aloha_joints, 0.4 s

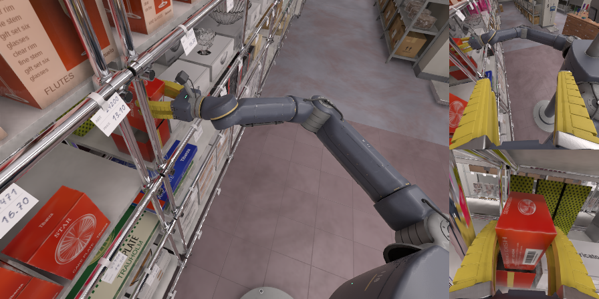R joints 94 23 -78 93 38 -54 -100, 812 26 218, 89 46 -7, 46 -89 1, 79. L joints 80 50 10 121 -89 124 -20, 290 295 333, 22 -89 -40, -97 -25 3, 110. Camera 281 255 635, 43 -47 -77, -69 -72 5
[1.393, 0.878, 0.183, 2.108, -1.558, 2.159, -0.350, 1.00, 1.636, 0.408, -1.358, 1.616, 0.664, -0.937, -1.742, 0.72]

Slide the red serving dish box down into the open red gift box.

[1.393, 0.878, 0.183, 2.108, -1.557, 2.159, -0.349, 1.00, 1.675, 0.388, -1.421, 1.565, 0.817, -0.945, -1.801, 0.66]
